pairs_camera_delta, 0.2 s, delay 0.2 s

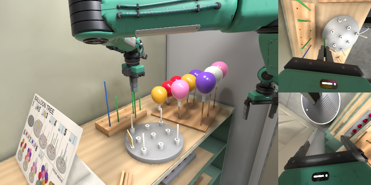R 556 110 817, 5 92 39, -100 5 1, 110. L -24 -15 837, 4 92 39, 67 26 -70, 6. Base. Camera 569, -5 -92 -39

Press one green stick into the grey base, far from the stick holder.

R: position x=+0 y=+0 z=+0 | L: position x=+55 y=+36 z=-70 rotation rx=-0.2 ry=+0.1 rz=-0.3 grip=-6 | base forward=+0 left=+0 turn_left=+0.0
